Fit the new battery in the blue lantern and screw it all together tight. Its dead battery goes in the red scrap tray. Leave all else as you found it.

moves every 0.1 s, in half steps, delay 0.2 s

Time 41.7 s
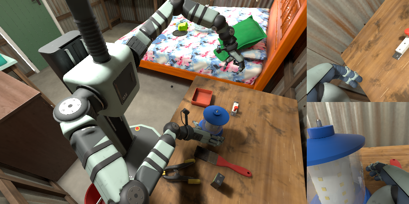C548 R549645333555557561574500433081t513469589i518610590m503610590r490611588e475594260 L601624416492600499412493547060t513497605i520425606m505424605r492466556e522548453

L530486583505418509500
L529486579505420509500
L527486573505426507500
L521488558504442505500
L514492539504458505500
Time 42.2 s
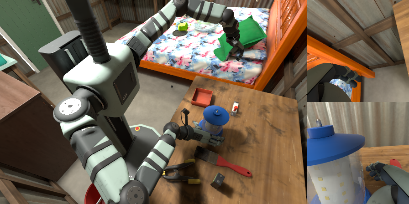C548 R549645333555557561574500433081t513469589i518610590m503610590r490611588e475594260 L609620438486599494405484475060t513497605i520425606m505424605r492466556e526547447

L506494521503478503500
hold
hold
hold
hold
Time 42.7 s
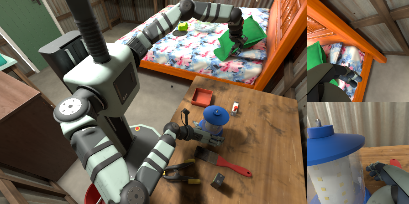C548 R549645333555557561574500433081t513469589i518610590m503610590r490611588e475594260 L613619446485598492415483451060t513497605i520425606m505424605r492466556e531550439

hold
L496498495
hold
hold
hold
hold
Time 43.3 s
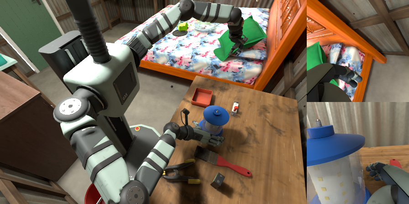C548 R549645333555557561574500433081t513469589i518610590m503610590r490611588e475594260 L613619445485598492414483451060t513497605i520425606m505424605r492466556e531550439

Le501490487
Le498480477
L497496497499498498500e499478473
L496496500e500480470
Le502484470
L496498501e503488469
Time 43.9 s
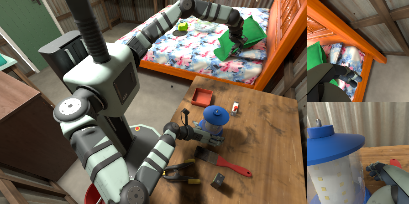C548 R549645333555557561574500433081t513469589i518610590m503610590r490611588e475594260 L613619445485599491415483451060t513497605i520425606m505424605r492466556e530546436

L498498501500500500500e505492466
Le505494466
Le505498466
Le507502468
L498498501e507506468
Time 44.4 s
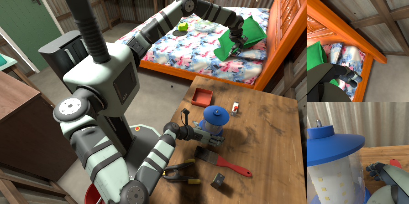C548 R549645333555557561574500433081t513469589i518610590m503610590r490611588e475594260 L613619445485598491415483451060t513497605i520425606m505424605r492466556e530542428

Le510510469
L498496501e510512469
Le509514471
L497496499501500497500e513518472
L492498503e510516475
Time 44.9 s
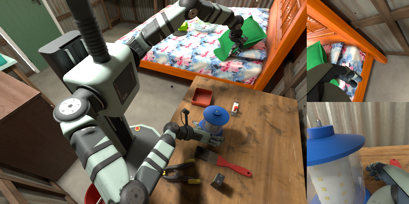C548 R549645333555557561574500433081t513469589i518610590m503610590r490611588e475594260 L613619445485598491415482451060t513497605i520425606m505424605r492466556e531542419

L475500513501498497500e499498481
L451500529501496497500e488480485
L424502543503496497500
L403504555504496494500
L391506563504494494500
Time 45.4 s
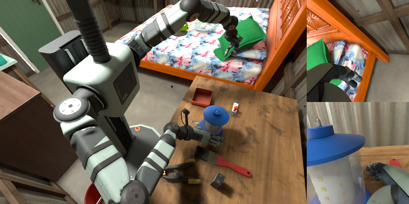C548 R549645333555557561574500433081t513469589i518610590m503610590r490611588e475594260 L606620450487599492415484449060t513497605i520425606m505424605r492466556e531542413

L384506568504494494500
L382508569504494494500
L381510569506492493500
L380510568506492493500
L383516564506494493500e485486542
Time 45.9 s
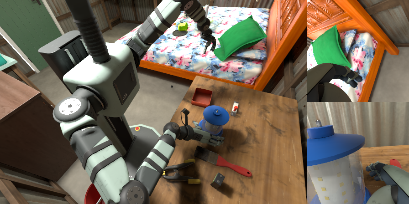C548 R549645333555557561574500433081t513469589i518610590m503610590r490611588e475594260 L578622467493600495417492444060t513497605i520425606m505424605r492466556e524531413

L388534560505494492500e495500555
L397558551507494491500
L416588533509494490500
L436612517510494488500
L458624501512496487500
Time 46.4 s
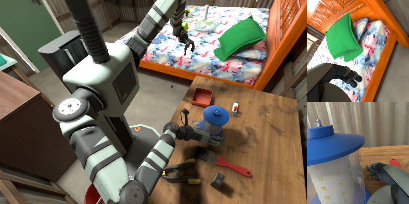C548 R549645333555557561574500433081t513469589i518610590m503610590r490611588e475594260 L550631484502600502421503439060t513497605i520425606m505424605r492466556e520529427

L471628491512496487500
L478630487512496487500
L480630486512496487500
L479632484512498487500
L480626486512498487500
